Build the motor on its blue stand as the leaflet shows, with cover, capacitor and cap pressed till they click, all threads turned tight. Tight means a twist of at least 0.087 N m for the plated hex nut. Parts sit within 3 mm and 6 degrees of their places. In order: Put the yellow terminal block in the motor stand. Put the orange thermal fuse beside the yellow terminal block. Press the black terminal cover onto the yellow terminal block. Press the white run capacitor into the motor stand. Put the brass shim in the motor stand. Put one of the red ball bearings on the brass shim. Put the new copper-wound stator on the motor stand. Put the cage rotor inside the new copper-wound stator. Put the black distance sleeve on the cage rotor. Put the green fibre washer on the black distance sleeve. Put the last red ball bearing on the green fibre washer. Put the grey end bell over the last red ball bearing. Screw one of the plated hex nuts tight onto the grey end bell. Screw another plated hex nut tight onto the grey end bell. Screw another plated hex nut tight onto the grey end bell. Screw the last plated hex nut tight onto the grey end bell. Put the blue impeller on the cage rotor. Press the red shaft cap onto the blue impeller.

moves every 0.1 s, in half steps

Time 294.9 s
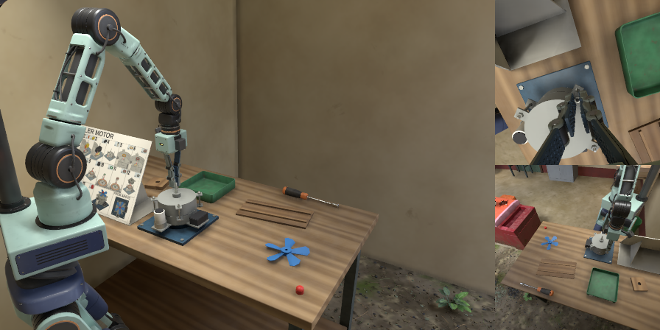C523 R431651573500600500564500577009e400518520

R502500501501610498500
R502500501500610497500
R502500501498604499508
R502500501500564500500
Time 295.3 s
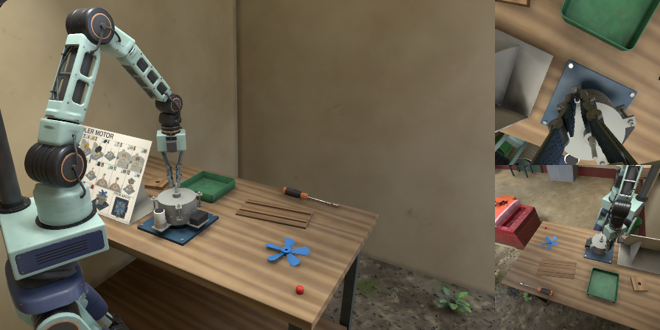C523 R431650573500600500599500511014e395518523

R502500501501522498500
R500500497
R498500499500492500500
R498500499500452500500
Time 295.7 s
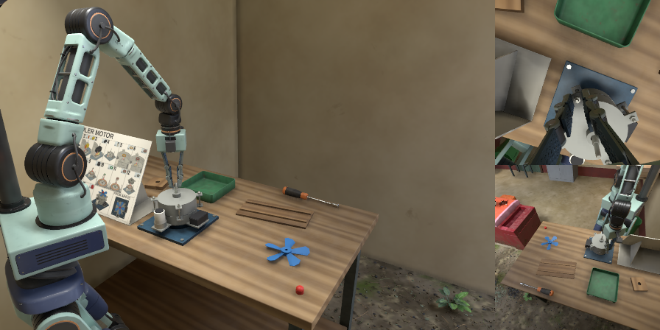C523 R431650573500600501599499514017e394518523

R500500500500410500500
R501500498500394500500
R500500500500390500500
R500500500499390502500
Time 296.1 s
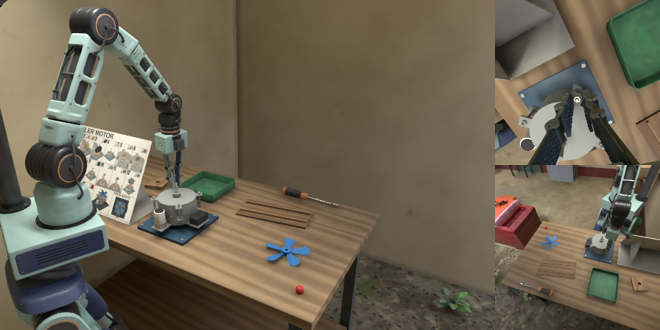C523 R431650573501600500559499581017e398518521

R500500500499390502500
R500500500500392500500
R498500499500390500500
R500500500500390500500
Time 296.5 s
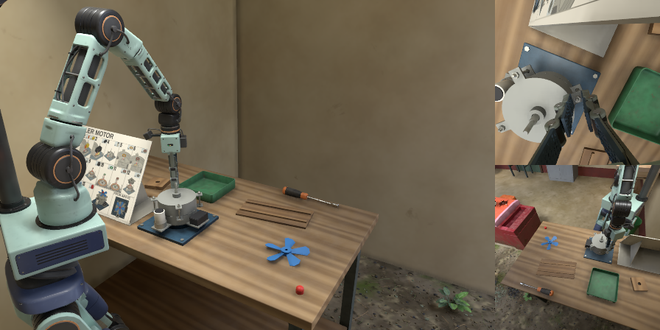C523 R431650573501600500490500599017e403518518

R500502500499390502500e532504483
R500502500499392502500
R500500500500390500500
R500498500502388501500
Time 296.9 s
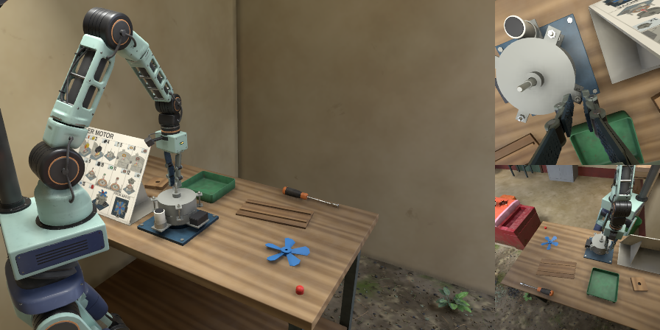C523 R431650573501600500413501550017e409519515

R500500500499390502500
R500502500500392500500
R499502502500388500500
R500500500500390500500
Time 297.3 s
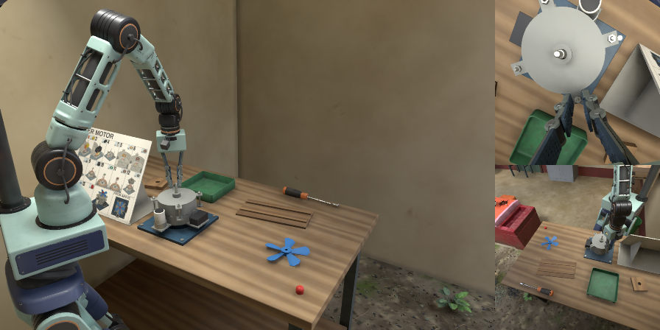C523 R431651573501600500405501470017e414520512

R500500500500390500500
R500500500499388502500
R500500500499400502500
R501500498500438500500
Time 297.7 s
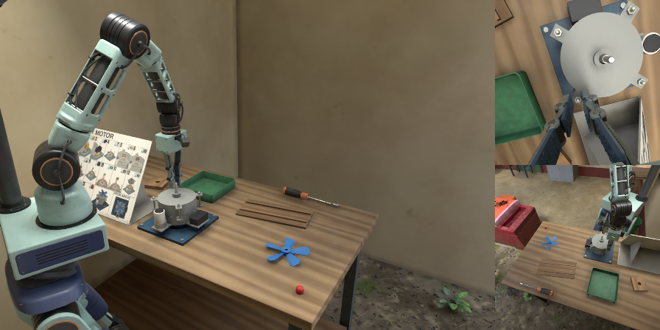C523 R432651573501600500453500412017e421523508

hold
R500500500500496500500
R499500502500500500490
hold
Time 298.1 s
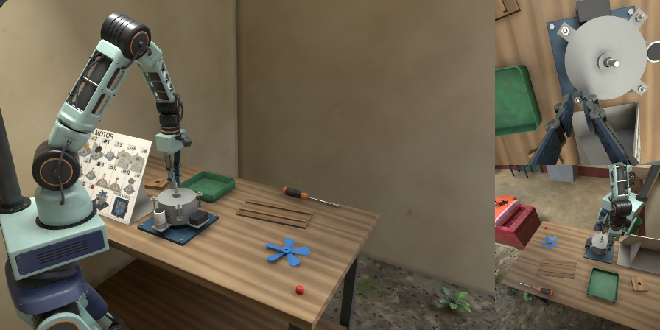C523 R431651573501600500456500410015e421523508

R500500500
hold
hold
hold
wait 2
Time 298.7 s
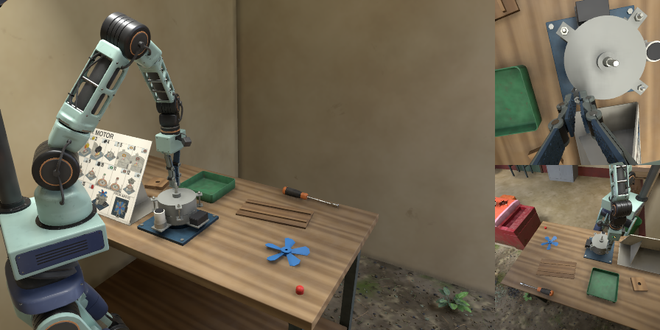C523 R431651573501600500456500410009e421523508

R502500501500546500500
R502500501500592500500
R502500501501610498500
R502500501501612498500
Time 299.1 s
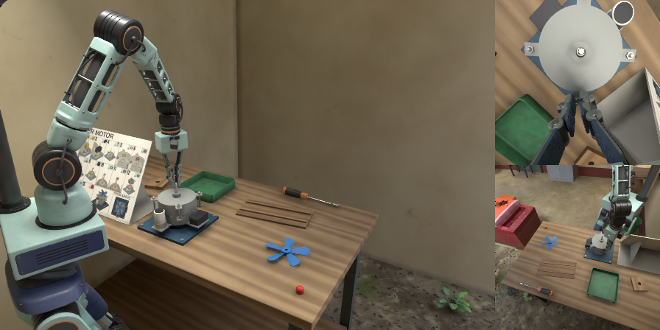C523 R431651573500600500411501455009e417521510

R502500501500610500500
R502500501500612500500e476494513
R502500501498612499500
R502500501498614499500
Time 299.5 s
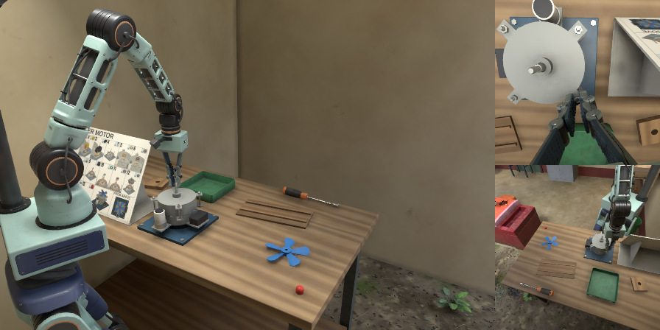C523 R431651573500600500407500537009e411520513

R502500501501612498500
R502500501501610498500
R502500501501610498500
R502500501498612499500
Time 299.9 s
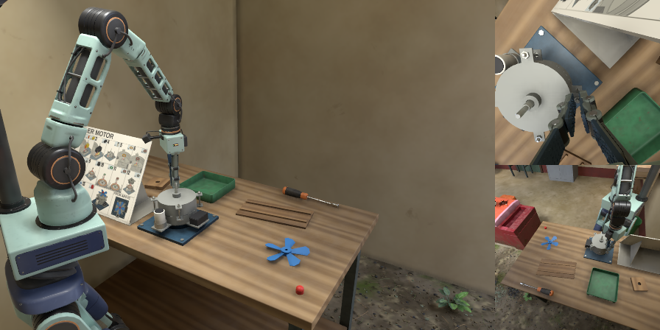C523 R431651573500600500465500594009e405518516

R502500501498610499500
R502500501501610498500
R502500501501610498500
R502500501501612498500
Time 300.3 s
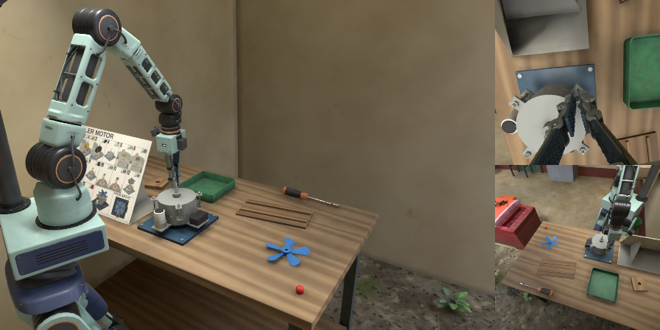C523 R431651573500600500536500593009e400518520

R502500501498612499500
R502500501498610499500e483500510
R502500501501610498500
R502500501501602498507
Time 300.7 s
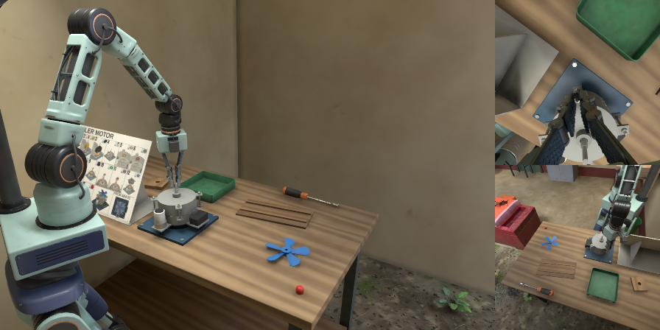C523 R431651573500600500597500526009e396518522

R502498501501564498500
R502500501498522499500
hold
R498500499500492500500
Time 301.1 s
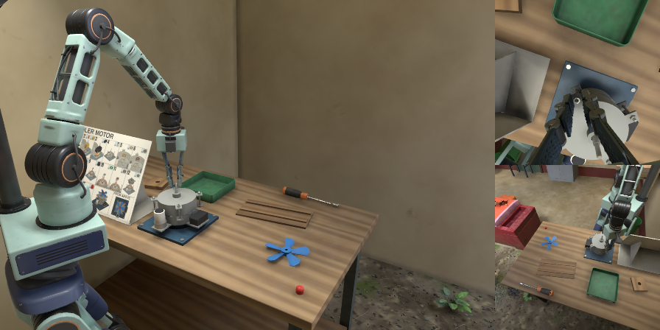C523 R432651573500600500600500508016e394519524

R498500499500452500500
R501500498500412500500
R500500500500394500500
R500500500500390500500
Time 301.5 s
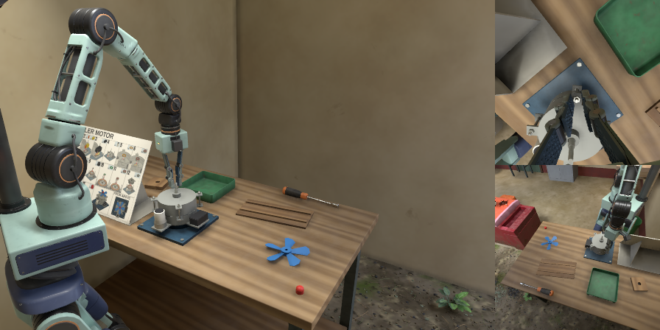C523 R432651573501600500581499559016e397518521

R500500500500390500500
R500500500499390502500
R500500500499392502500
R500500500500392503500
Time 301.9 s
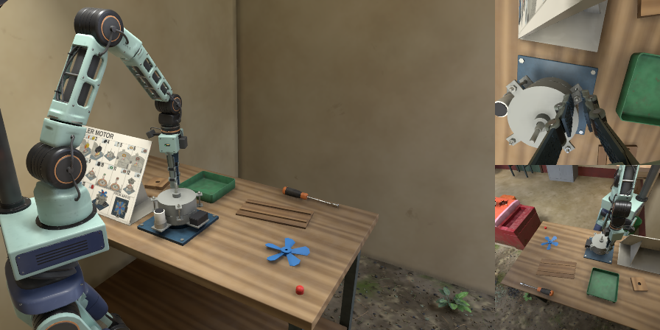C523 R431651573501600500501500600016e402518519

R500500500502388501500
R500500500500388500500
R498502499500390500500
R500502500500390500500
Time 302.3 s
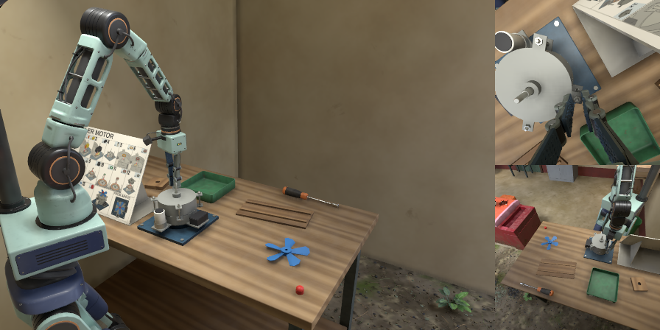C523 R431651573501600500433500574016e407519516

R500500500500392500500
R500500500499388502500e533506484
R500500500499390502500
R502500501500390500500
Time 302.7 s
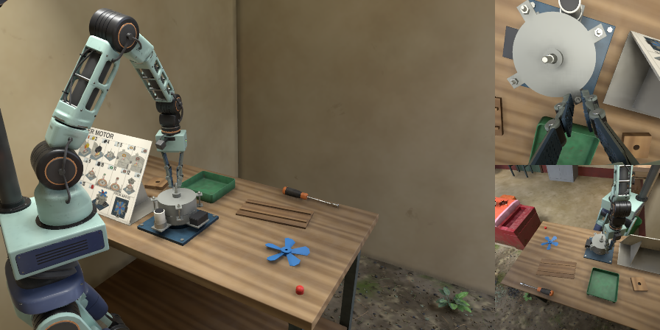C523 R432651573500600500400500500016e413520512

R500500500500392500500
R498500499500392500500
R500500500500390500500
R500500500500398500500
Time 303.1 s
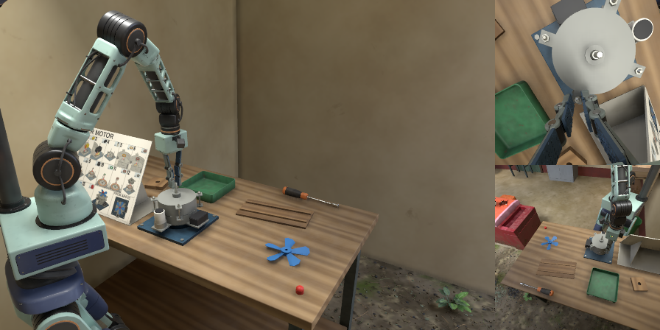C523 R432651573501600500441501419016e419522509

R500500500500436500500
hold
R500500500500498500500
R500500500500500500491
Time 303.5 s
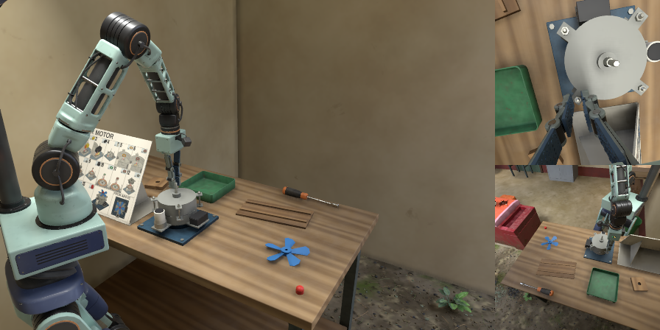C523 R431651573501600500456501410016e421523508

hold
hold
hold
hold
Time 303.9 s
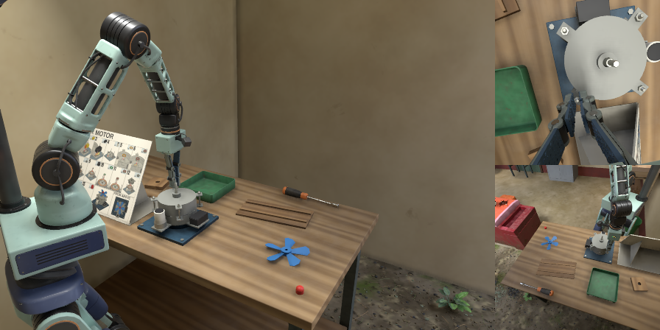C523 R431651573501600500456500410009e421522508

R502500501500500500497
hold
hold
R502500501500548500500
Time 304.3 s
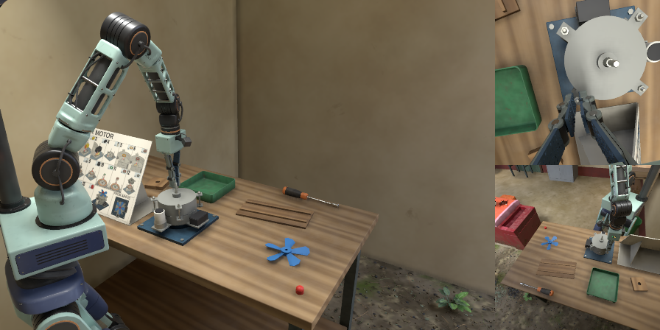C523 R431651573501600500457500410009e421523508

R502500501500594500500
R502500501500610500500
R502500501500612500500e474492513
R502500501501612498500
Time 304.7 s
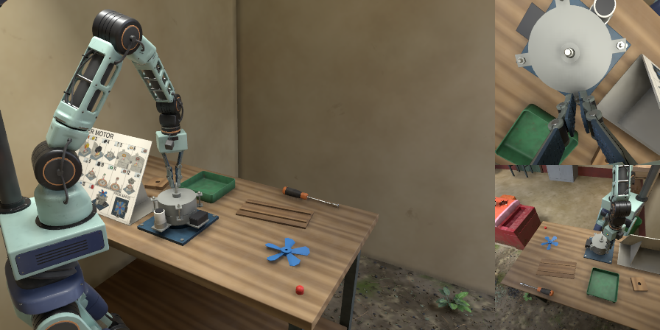C523 R431651573500600500406500465009e416521511

R502500501501612498500
R502500501500612500500
R502500501498612499500
R502500501498610499500
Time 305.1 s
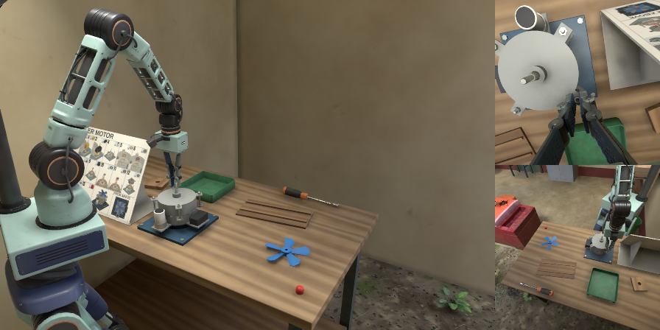C523 R431651573500600500416500555009e410519514

R502500501501612498500
R502500501501612498500
R502500501498612499500
R502500501498610499500
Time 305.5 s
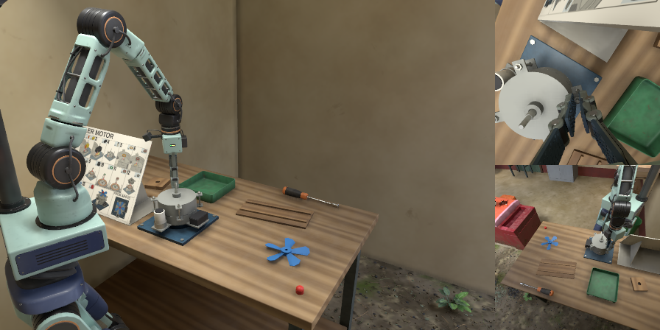C523 R431651573500600500485500599009e404518518

R502500501501610498500
R502500501501612498500
R502500501500610497500e483498510
R502500501498610499500
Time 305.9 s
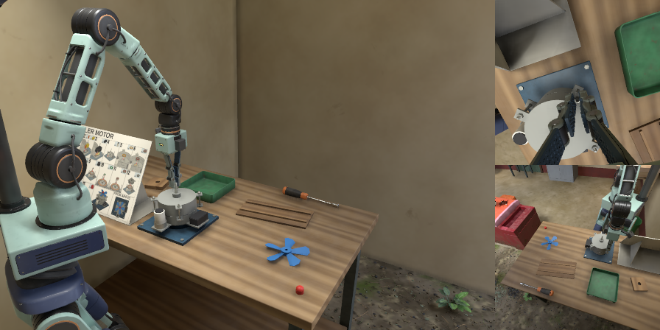C523 R431651573500600500564500577009e399518520

R502500501500608500500
R502500501501610498500
R502500501500602497508
R502500501500566497500
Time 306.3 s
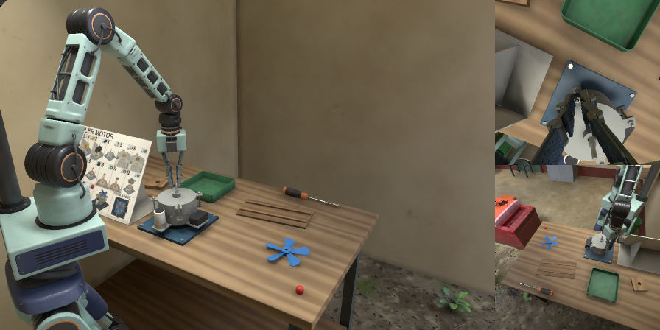C523 R432651573500600500599500511016e395518523

hold
R500500497500502500500
R500500497500492500500
R500500500500454500500
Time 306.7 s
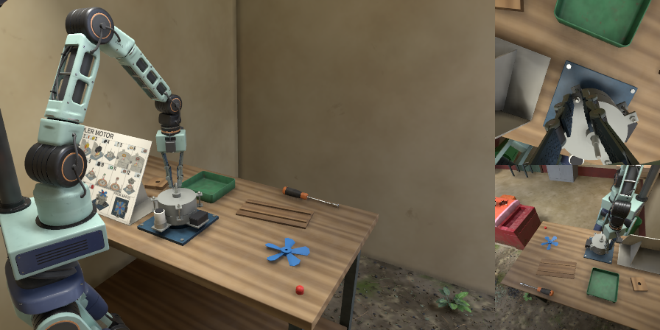C523 R431651573501600500599499514017e394518523

R500500500500412500500
R500500500499392502500
R500500500499388502500
R500500500500390500500
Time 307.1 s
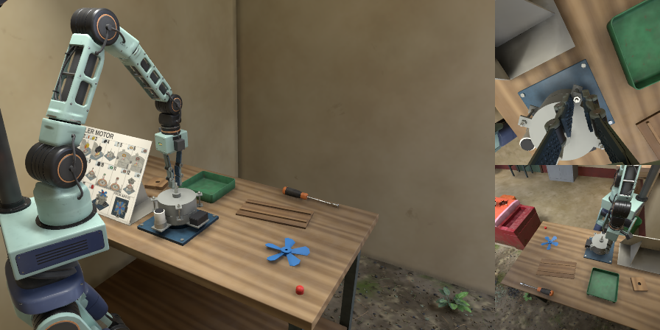C523 R432651573501600500559500581017e399518521

R500500500500392500500
R500500500499390502500
R500502500499390502500
R500502500502390501500
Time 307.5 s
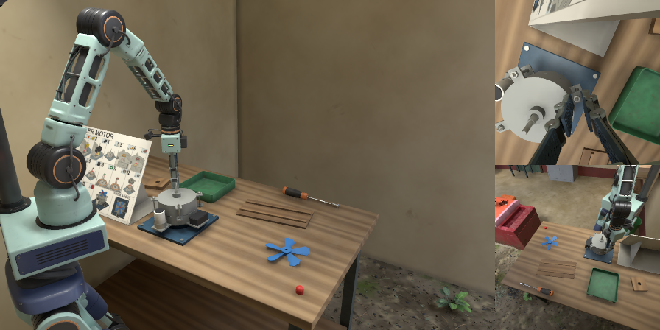C523 R432651573501600500479500598017e403518518

R498500499502392501500
R501500498500392500500
R500500500499388502500
R500500500499390502500
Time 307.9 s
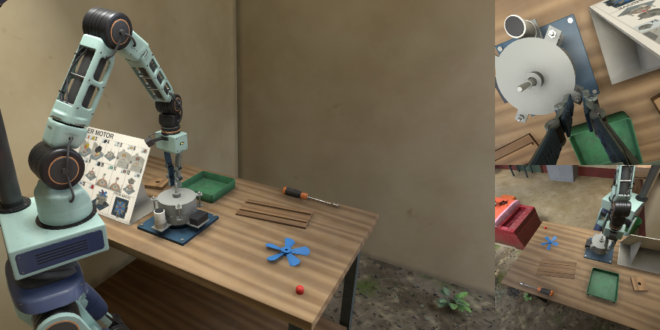C523 R432651573500600500413500550017e408519515

R500500500500392500500
R500500500500392500500
R500500500500388500500e533510482
R500500500500388500500
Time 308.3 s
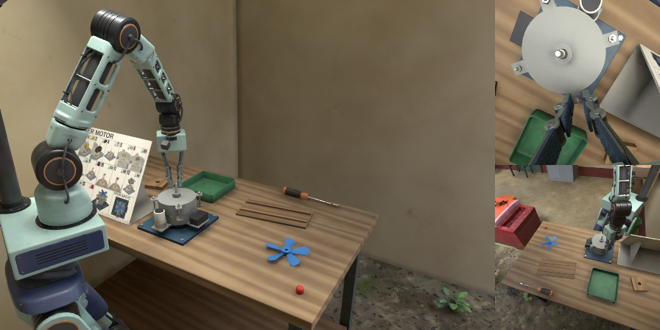C523 R432651573501600500405501469017e414520512

R500500500500392500500
R500502500500390500500
R500502500500398500500
R500500500499438502500
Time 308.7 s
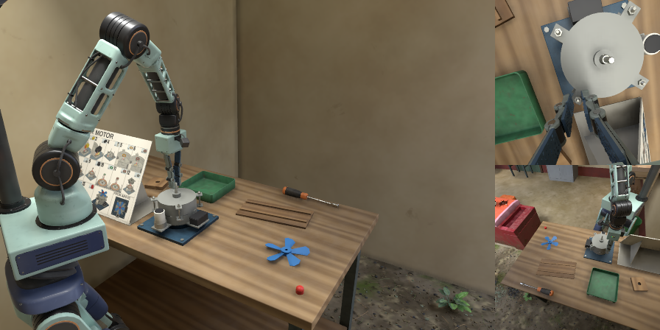C523 R431651573501600500453500412017e421522508

R500500500499478502500
hold
R498500499500500500490
hold
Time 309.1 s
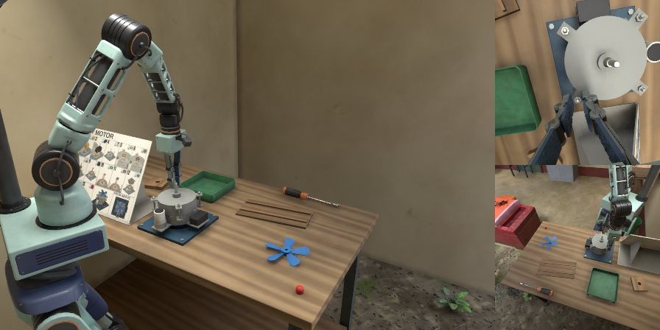C523 R431651573500600500457500410015e422523508

hold
hold
hold
hold
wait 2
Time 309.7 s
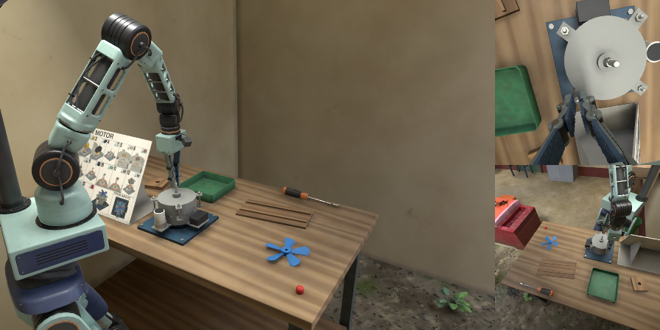C523 R431651573500600500457500410009e422523508

R500500500500548500500
R500500500500594500500
R502500501501608498500
R502500501501610498500
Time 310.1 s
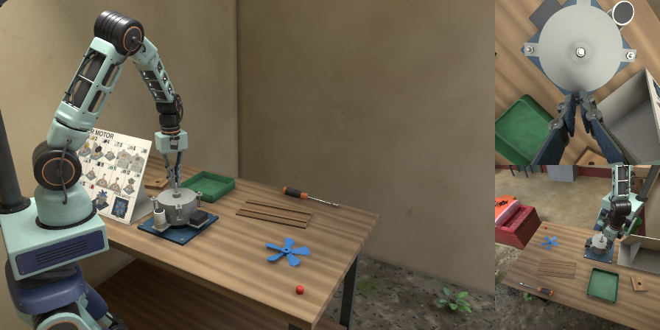C523 R431651572500600500411501455009e417521510

R502500501500610500500
R502500501500610500500
R502500501498612499500
R502500501498610499500
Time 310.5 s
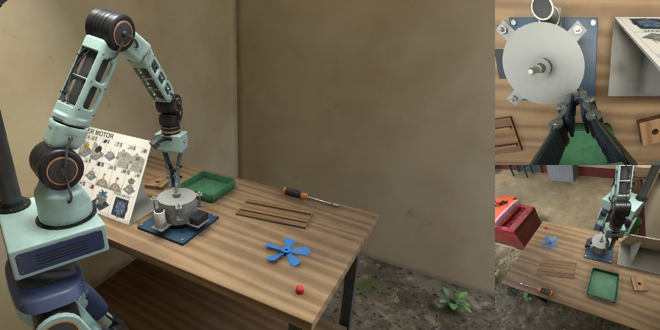C523 R431651573500600500407500537009e410519514

R502500501501610498500
R502500501501610498500
R502500501500610500500e482498512
R502500501498612499500
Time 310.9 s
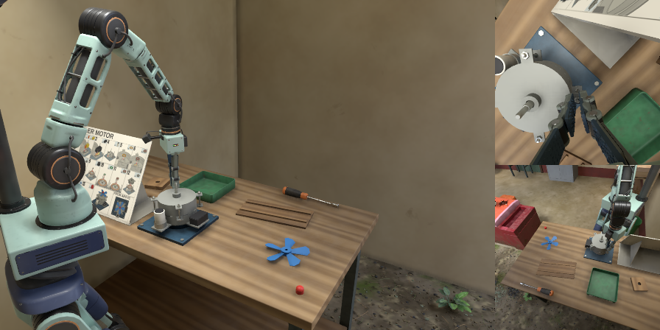C523 R431651573500600500465500594009e405519517

R502500501500608497500
R502500501501610498500
R502500501501610498500
R502500501500610500500
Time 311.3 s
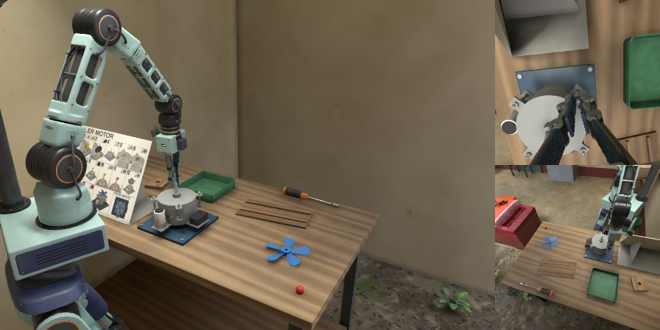C523 R431651573500600500546500589009e400518520

R502500501500610500500
R502500501500610497500
R502500501500610497500
R502500501501602498507
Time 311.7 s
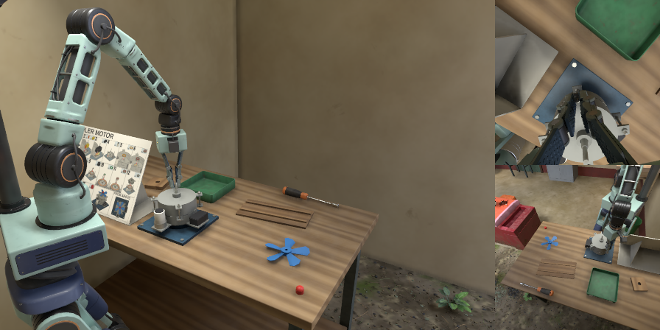C523 R431651573500600500594500535009e395518523

R502500501500564500500
hold
hold
R500500497500492500500
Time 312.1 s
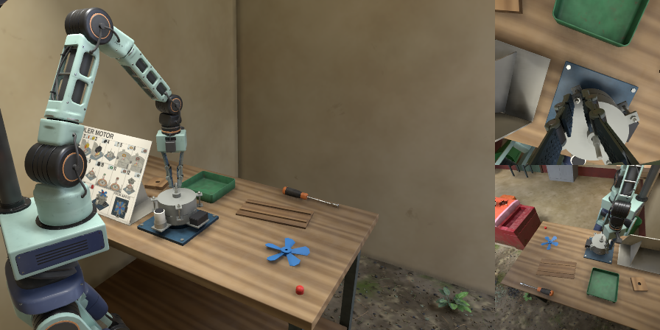C523 R432651573500600500600500507017e393519524

R500500497500454500500
R500500500500412500500e523498485
R500500500500392500500
R500500500500390500500
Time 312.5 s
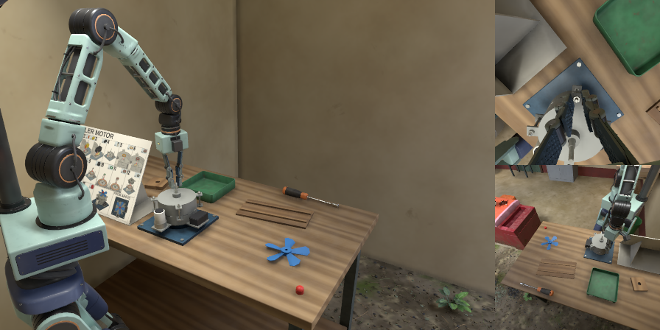C523 R432651573501600500575499567016e397518521

R500500500500388500500
R500500500500392500500
R500502500499390502500
R500502500499390502500
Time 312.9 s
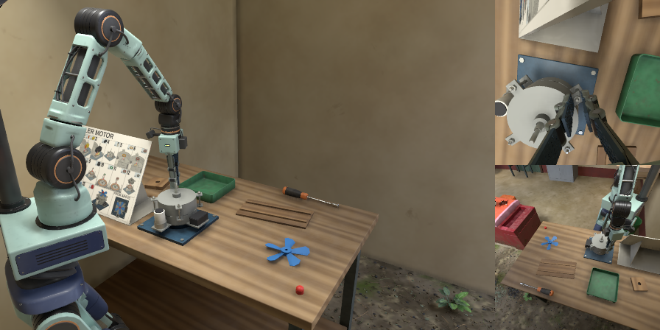C523 R431651573501600500500500600016e402518519

R500500500500392500500
R500502500500390500500
R500502500499388502500
R500502500499390502500
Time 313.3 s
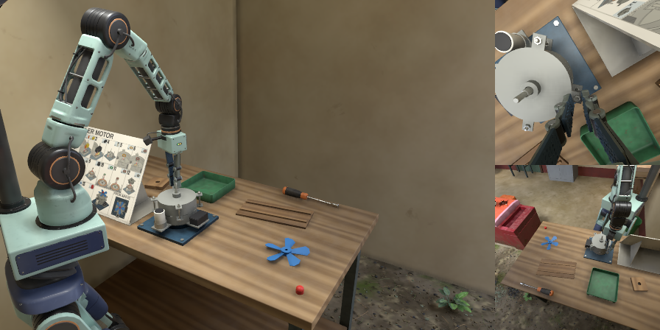C523 R432651573501600500433501575016e407519516

R500502497500390500500
R500502497500390500500
R498502499499390502500e534508483
R500502500499390502500
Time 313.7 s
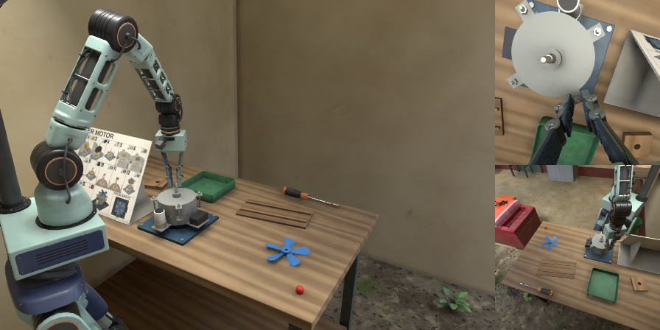C523 R431651573501600500400501491016e413520512

R501502498500388500500
R500502500500388500500
R500502497499392502500
R501502498500398500500
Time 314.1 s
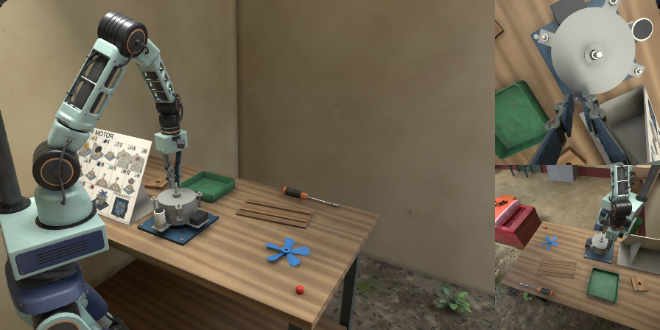C523 R431651573500600500440500420016e419522509

R502502501500436500500
R500502500500478500500
hold
R500502500500500500484
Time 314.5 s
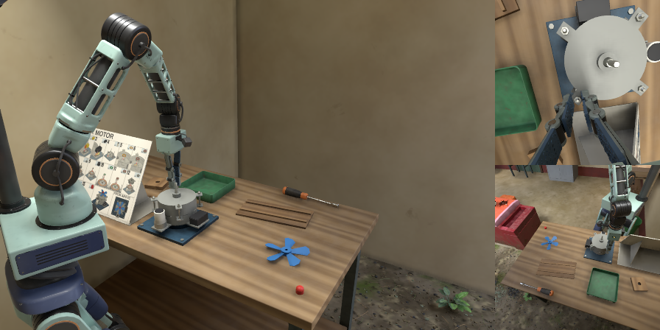C523 R432651572500600500457500410016e422523507

hold
hold
hold
hold
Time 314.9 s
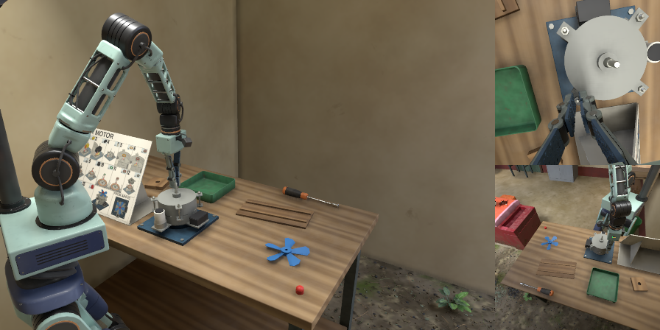C523 R432651572500600500457500410009e422523508

hold
hold
hold
R499500502500548500500
